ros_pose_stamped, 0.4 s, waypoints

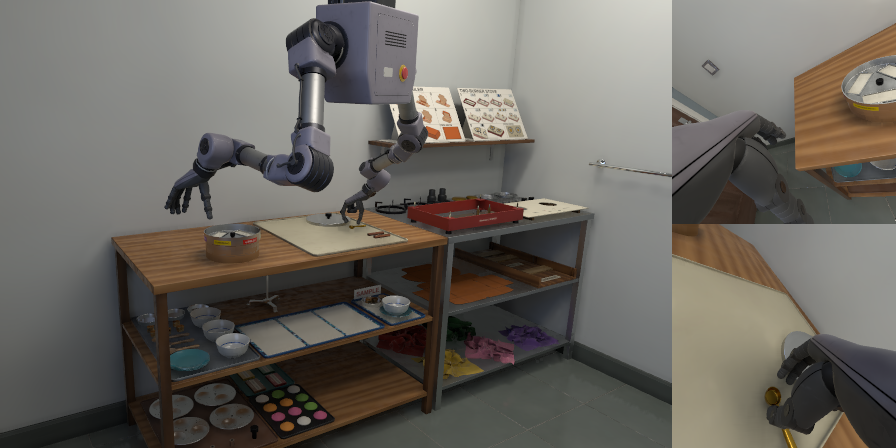R 366 -541 39, 2 1 -100, 97 24 2, 38, tips 15 20 125, 23 73 125, 5 74 125, -11 40 66, -27 38 59. L 353 345 231, 0 0 -100, -100 0 0, 96, tips 15 12 123, 26 -105 124, 5 -106 125, -16 -106 122, -40 -102 103. Base. Camera -836 1411 593, 53 -81 -24, -83 -56 3
right_pose: {position: {x: 0.3658, y: -0.5410, z: 0.0387}, orientation: {x: 0.618, y: 0.786, z: 0.008, w: 0.007}}
right_gripper: {position: 0.0382}
right_thumb: {thumb_x: 0.0151, thumb_y: 0.0202, thumb_z: 0.1245}
right_index: {index_x: 0.0228, index_y: 0.0731, index_z: 0.1251}
right_middle: {middle_x: 0.0050, middle_y: 0.0736, middle_z: 0.1254}
right_ring: {ring_x: -0.0113, ring_y: 0.0404, ring_z: 0.0659}
right_little: {little_x: -0.0271, little_y: 0.0377, little_z: 0.0592}
left_pose: {position: {x: 0.3532, y: 0.3454, z: 0.2314}, orientation: {x: 0.707, y: -0.707, z: 0.000, w: 0.000}}
left_gripper: {position: 0.0960}
left_thumb: {thumb_x: 0.0150, thumb_y: 0.0120, thumb_z: 0.1231}
left_index: {index_x: 0.0259, index_y: -0.1054, index_z: 0.1244}
left_middle: {middle_x: 0.0050, middle_y: -0.1062, middle_z: 0.1253}
left_ring: {ring_x: -0.0161, ring_y: -0.1063, ring_z: 0.1217}
left_little: {little_x: -0.0397, little_y: -0.1020, little_z: 0.1032}
base: {forward: 0.0000, left: 0.0000, turn_left: 0.000}

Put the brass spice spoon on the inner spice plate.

right_pose: {position: {x: 0.3662, y: -0.5395, z: 0.0199}, orientation: {x: 0.618, y: 0.786, z: 0.011, w: 0.011}}
right_gripper: {position: 0.0309}
right_thumb: {thumb_x: 0.0152, thumb_y: 0.0239, thumb_z: 0.1245}
right_index: {index_x: 0.0227, index_y: 0.0717, index_z: 0.1261}
right_middle: {middle_x: 0.0050, middle_y: 0.0704, middle_z: 0.1254}
right_ring: {ring_x: -0.0114, ring_y: 0.0404, ring_z: 0.0660}
right_little: {little_x: -0.0271, little_y: 0.0379, little_z: 0.0590}
left_pose: {position: {x: 0.3534, y: 0.3458, z: 0.2316}, orientation: {x: 0.707, y: -0.707, z: 0.000, w: 0.000}}
